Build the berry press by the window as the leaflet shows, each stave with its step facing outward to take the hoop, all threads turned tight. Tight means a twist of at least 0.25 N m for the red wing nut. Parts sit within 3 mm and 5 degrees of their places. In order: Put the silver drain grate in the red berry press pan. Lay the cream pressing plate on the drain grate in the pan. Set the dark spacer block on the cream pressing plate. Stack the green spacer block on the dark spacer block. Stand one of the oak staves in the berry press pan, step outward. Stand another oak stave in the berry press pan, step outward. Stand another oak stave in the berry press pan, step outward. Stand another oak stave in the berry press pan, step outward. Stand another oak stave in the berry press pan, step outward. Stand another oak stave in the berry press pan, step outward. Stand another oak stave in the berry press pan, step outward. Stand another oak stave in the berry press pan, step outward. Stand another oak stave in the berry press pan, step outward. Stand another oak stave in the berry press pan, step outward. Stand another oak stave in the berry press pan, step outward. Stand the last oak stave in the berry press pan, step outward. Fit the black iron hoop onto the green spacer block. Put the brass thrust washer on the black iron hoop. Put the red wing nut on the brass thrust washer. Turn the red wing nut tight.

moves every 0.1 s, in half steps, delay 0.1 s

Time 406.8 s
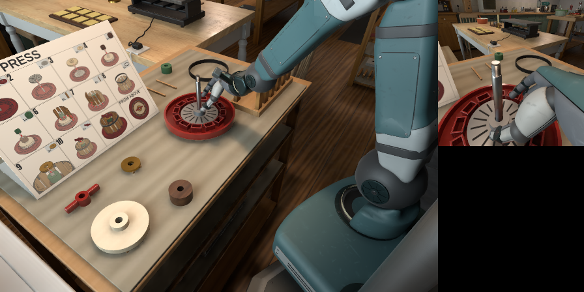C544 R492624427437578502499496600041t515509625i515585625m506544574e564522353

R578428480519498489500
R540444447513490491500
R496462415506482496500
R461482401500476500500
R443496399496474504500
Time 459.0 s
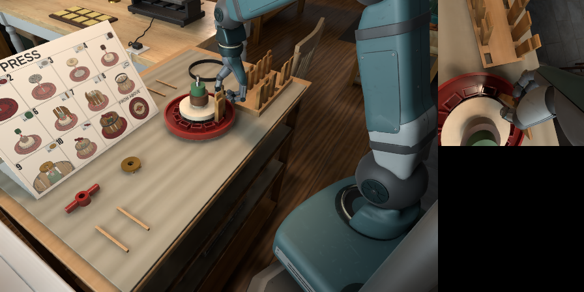C544 R500619426442581497581558498012t517542622i523568597m504570602e559526361

Rt498493501
Rt499498501
hold
Rt500501500
hold
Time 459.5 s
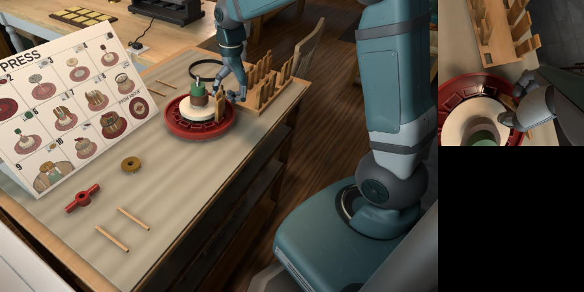C544 R500619426442581497581558498021t515534625i523569597m504571602e559525361

hold
hold
hold
R502484500
R504466502
R507444509500502500500
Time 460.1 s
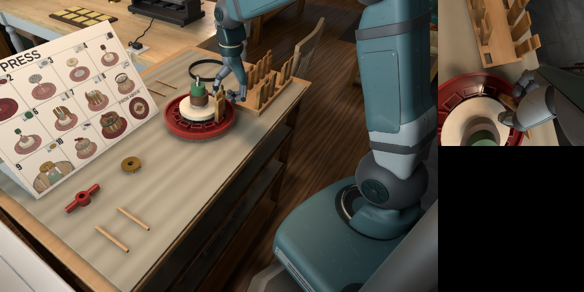C544 R501618426442581497581558498020t515535624i523569597m504571602e559525360

R512436521500508500500
R526452550502520500500
R544478576502532500500
R562496581502538500500
R577500570504540502500
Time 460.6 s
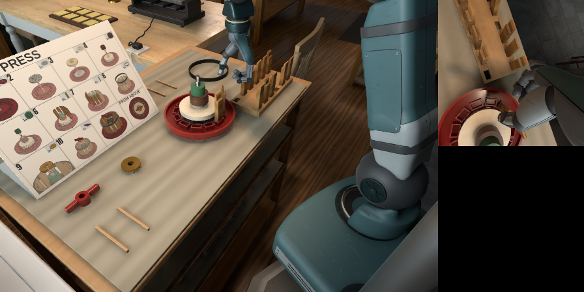C544 R508606439442581508580558485020t515535624i523569597m504571602e562526364

R593500543504542502500
R601504520504540502500
R596524505504534500500
R578546500502528500500
R544564499500516500500
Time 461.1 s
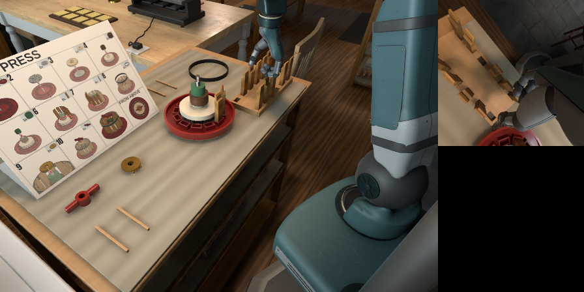C544 R532610448447580529570560461020t515535624i523569597m504571602e570524362

R516566499500506500500
R500556500
R496538502
R496518502
hold
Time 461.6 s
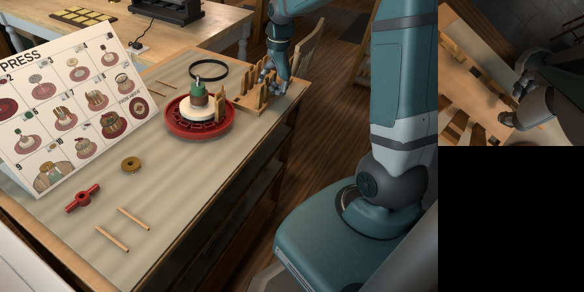C544 R536623448449580532568560458020t515535624i523569597m504571602e568525366

hold
R498500498
R498500496
hold
hold
hold
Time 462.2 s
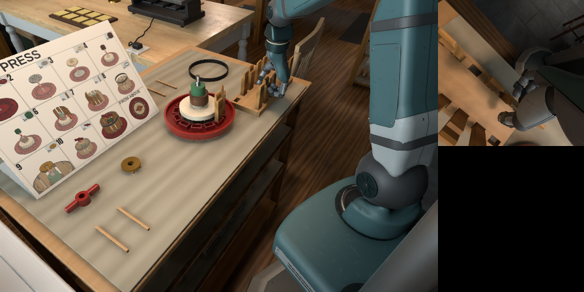C544 R535624447449580532568560458020t515535624i523569597m504571602e568525365

R498500500t501509497
Rt501510497
R500500500t501510497
Rt502509496
Rt502509496
Rt502509496
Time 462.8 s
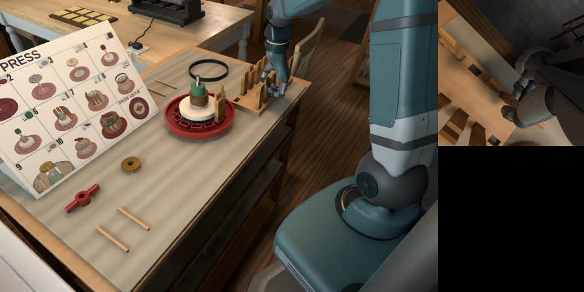C544 R535624447449580532568560458008t517548620i523569597m504571602e568525365

Rt502509495
Rt502509495
Ri500499500m500499500
Rt501507496
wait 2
R500480500
R496456504
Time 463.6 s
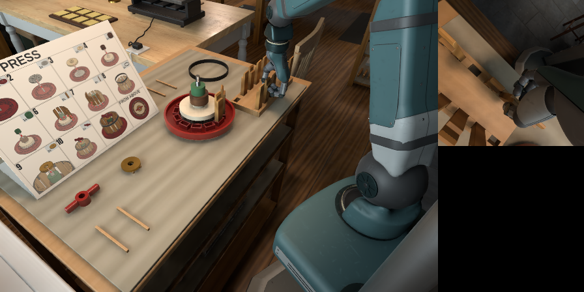C544 R535623447449580532568560458005t518551618i523570597m504572602e569525365

R485426513500494500500
R470408526500488500500
R457398533500482500500
R448400530500474500500
R427414517500454500500
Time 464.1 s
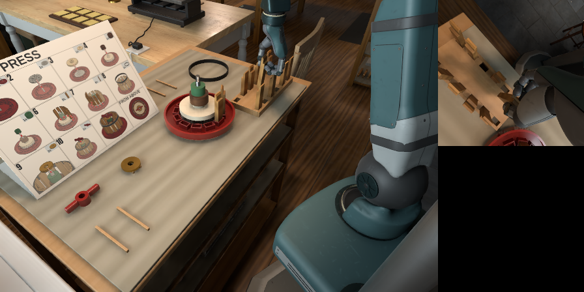C544 R530604452447580528571560463005t518551618i523570597m504572602e568525364

R408438501500432500500
R393470482500414500500
R392500466500406500500
R416538450500416500500
R446566440500434502500
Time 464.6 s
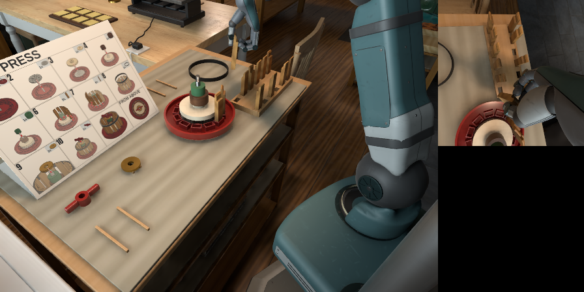C544 R506591449441580490579560511005t518551618i523570597m504572602e559529370

R479584438502456502500
R498588446502474500500
R507574466500488500500
R503550488
R502526498
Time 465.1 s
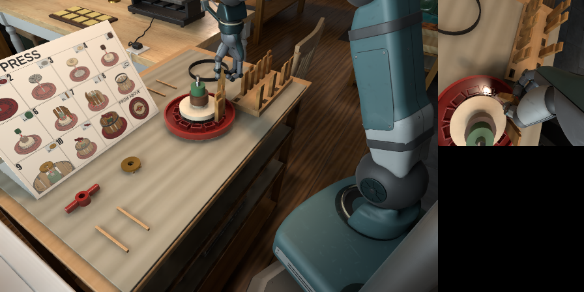C544 R499612434448580469569560540005t518551618i523570597m504572602e558528366

hold
hold
hold
R498504500
R498510500
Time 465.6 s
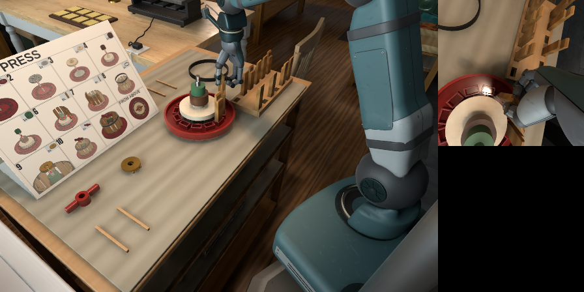C544 R499614434448580470569560540005t518551618i523570597m504572602e557528366

R498514498
R498516500
R498518500
R498516498
R498510498
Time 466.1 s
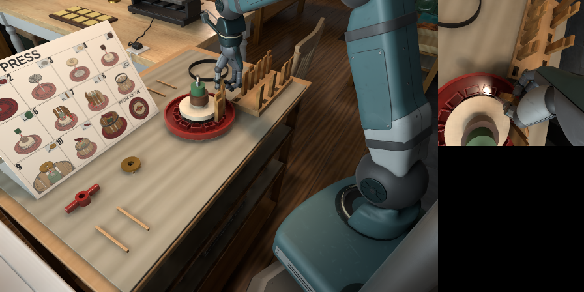C544 R499618434448580469569560540005t518551618i523570597m504572602e556529367

hold
hold
Rt498491504i500499500m500499500
Rt499491504
Rt500490504i500501500m500501500
Rt500490503i500501500m500501500
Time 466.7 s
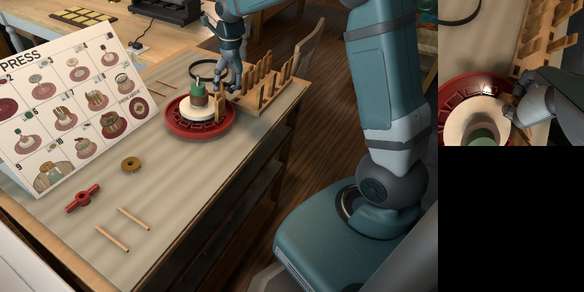C544 R499619433448580470569560540011t517544621i523569597m504571602e556529367

Rt498491503
Rt498493502
Rt498497501
hold
Rt500501500
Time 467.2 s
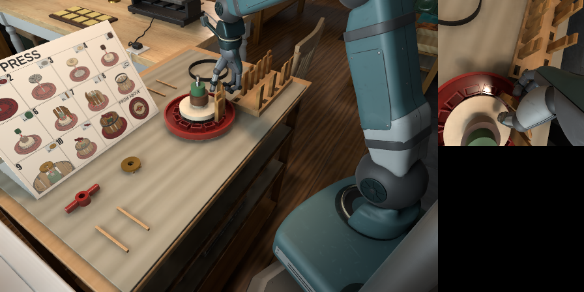C544 R499619433448580470569560540021t515535625i523570597m504572602e556529367

Rt500501500
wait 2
R502484502
R504464504500502500500
R505444510500506500500
R508436525500514500500
R516454557500534500500
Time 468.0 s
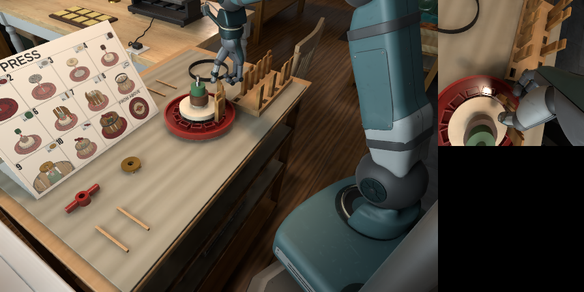C544 R499611435447580471571560538021t515535625i523570597m504572602e557528366

R524480586500552500500
R535496601500564500500
R545498598500570500500
R564500577502576500500
R580504560502582500500
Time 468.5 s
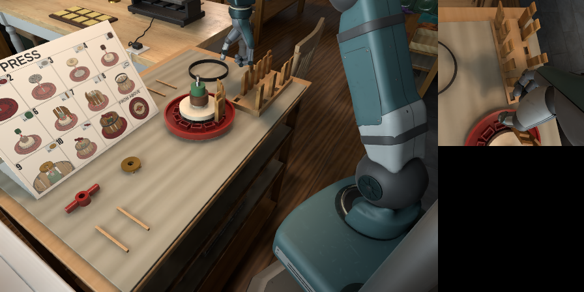C544 R510606461440580506580560491021t515535625i523570597m504572602e558534378

R583522540502578500500
R572546525500564500500
R543564513500538500500
R516570503
R500560502
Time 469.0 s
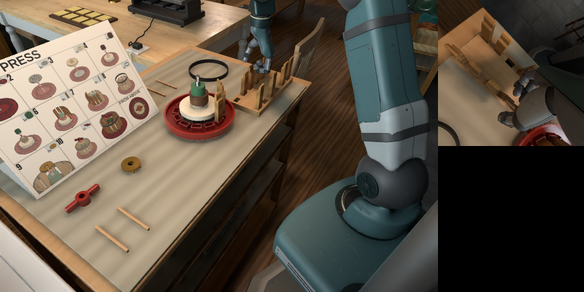C544 R525618468449580532567560457021t515535625i523570597m504572602e562535381

R496540502
R496518502
R498506500
hold
hold
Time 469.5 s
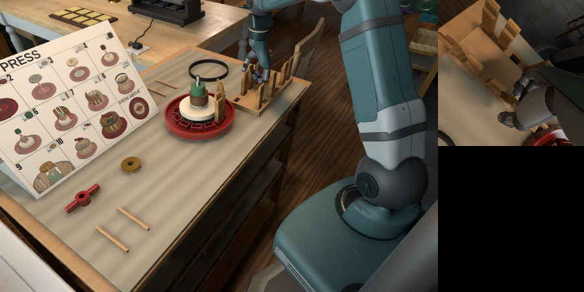C544 R525624468449580532567560457021t515535625i523570597m504572602e561536383

Rt501507498
Rt501510497
Rt501510497
Rt502509496
Rt502509496
Rt502509496
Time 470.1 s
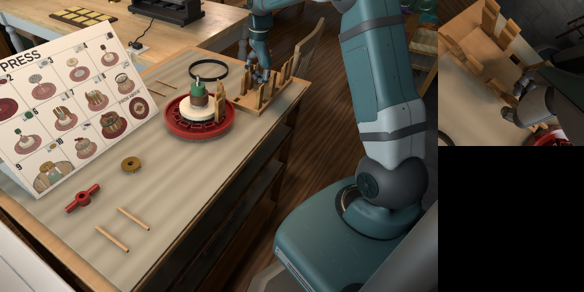C544 R525624468449580532567560457011t517546621i523570597m504572602e561536382

Rt502509495
Rt502509495
Rm500499500
Rt501509495i500499500
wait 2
R500482500
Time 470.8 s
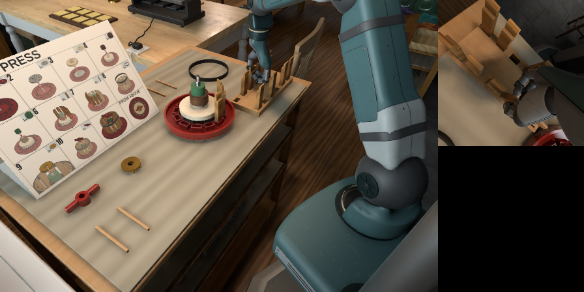C544 R525624468449580532568560457005t518553618i523571596m504573601e561536383

R494464502500494500500
R463454507502466500500
R431458513502436500500
R413468504500416500500
R415474490500406500500
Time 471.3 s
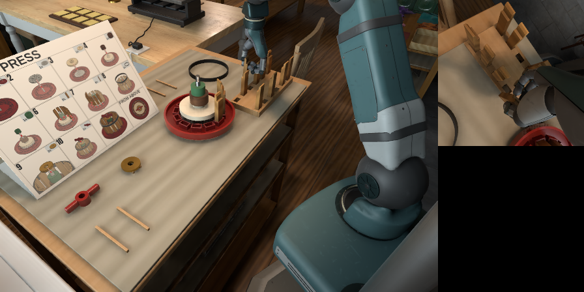C544 R517615469443580520575560475005t518553618i523572596m504573602e559537383

R424476468502404500500
R433478451502404500500
R445482430502404500500
R454490414502406500500
R467500407502416500500
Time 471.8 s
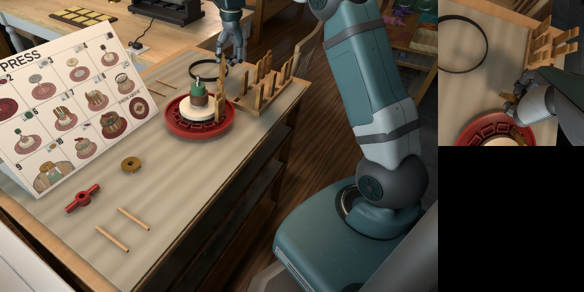C544 R497609455451580466565560547005t518553618i523572596m504573602e552537380

R476508412502430500500
R488522443500456500500
R496530476500482500500
R500524498500496500500
hold
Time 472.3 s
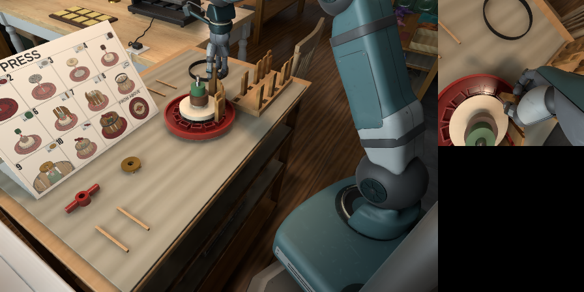C544 R493613439469580449539559570005t518553618i523572596m504573602e552533374

hold
hold
R502504498500496500500
R504508498500494500500
R502512498500494500500
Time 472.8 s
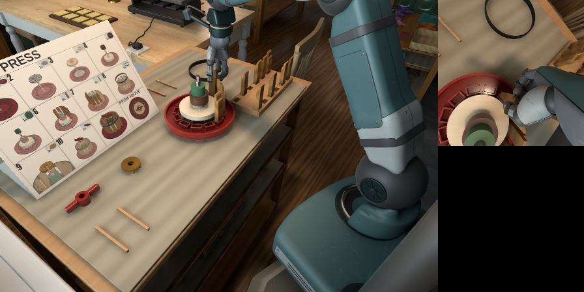C544 R494615439470580448537559571005t518553618i523572596m504573602e552534374

R500516500
R498518498
R500516498
R500510498
R500504500
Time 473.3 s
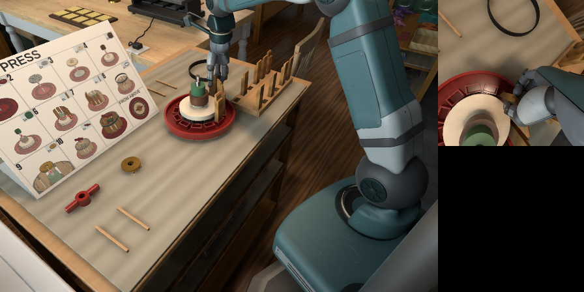C544 R494619439471580448536559572005t518553618i523572596m504573602e551534374

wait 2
Rt499491504i500499500m500499500
Rm500499500
Rt500491504m500501500
Rt499490503i500501500m500501500
Rt498490503
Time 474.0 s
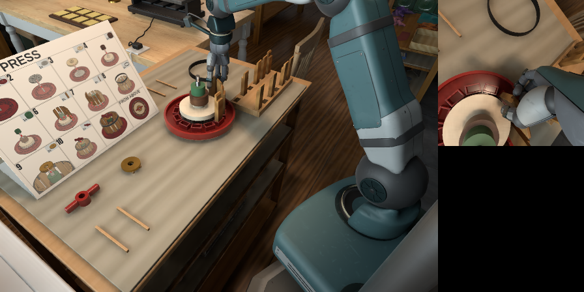C544 R494619439471580448536559572012t517545621i523571596m504573602e551534374

Rt498493502
Rt498497501
hold
Rt499501500
Rt500501500
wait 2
R500484502
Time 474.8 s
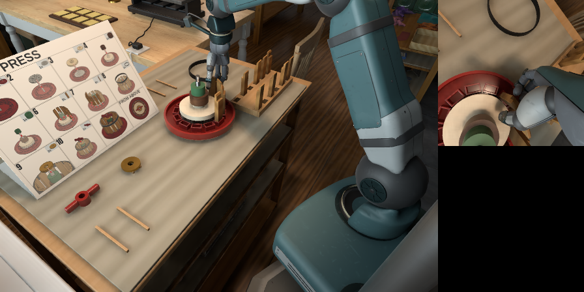C544 R494619439471580448536559572021t515537624i523572596m504573602e551534374

R502464502
R502436502
R506420504500506500500
R528426528498526500500
R554446556498548500500
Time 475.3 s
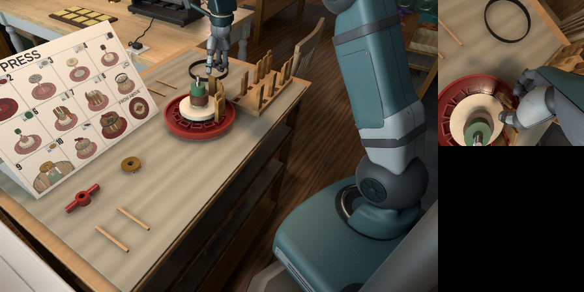C544 R495605440469580449539559571021t515537624i523572596m504573602e553532373

R571472575498564500500
R576490580498570500500
R578498580500572500500
R578500582500572500500
R576500580500572500500
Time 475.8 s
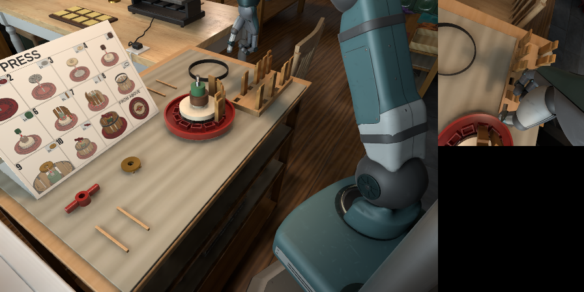C544 R515600463444580478574560531021t515537624i523572596m504573602e560535381

R574502580498572500500
R574502580500572500500
R574502580500572500500
R572508580500572500500
R566520577500568500500
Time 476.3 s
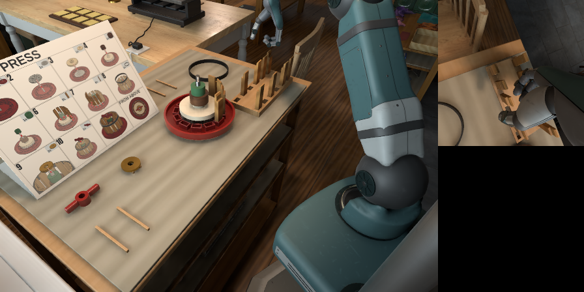C544 R535600486442580516577560479021t515537624i523572596m504573602e564544394

R552548560500554500500
R535574539500536500500
R517584519500518500500
R505578508
R498558502502502500500
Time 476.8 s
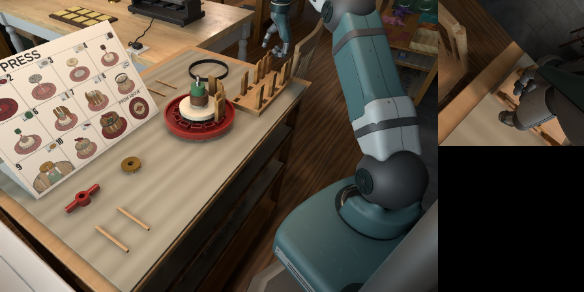C544 R543616496449580532568560457021t515537624i523572596m504573602e566552401

R496538502
R496520500500500500500
hold
R500500500
hold
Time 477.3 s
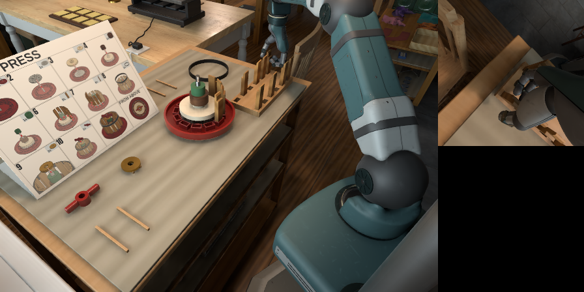C544 R542623496449580532567560457021t515537624i523572596m504573602e566554402

Rt501507498
Rt502510497
hold
Rt502509496
Rt502509496
Rt502509496
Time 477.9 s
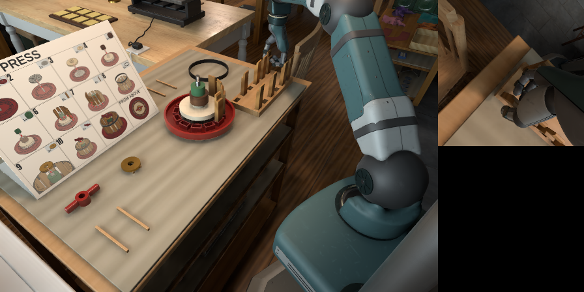C544 R543623496449580532567560457009t517549620i523572596m504573602e566554402

Rt502509495
Rt501509495
Rt501509495
Rt501509495i500499500
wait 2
R500484500
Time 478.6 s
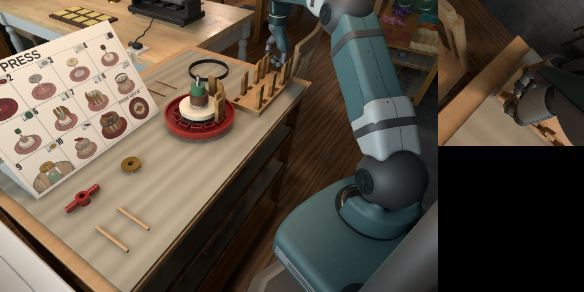C544 R543623496449580532567560457005t519554618i523573596m504575601e566554402

R496462500500498500500
R478438498500484500500
R458426495500468500500
R437430483502448500500
R422444470502430500500
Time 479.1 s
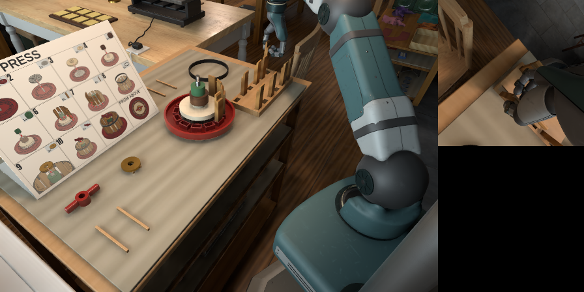C544 R537610495445580524573560468005t519554618i523573596m504575601e563554401

R413464455502416500500
R410482445502410500500
R412492439502408500500
R410498437502408500500
R410502437500408498500
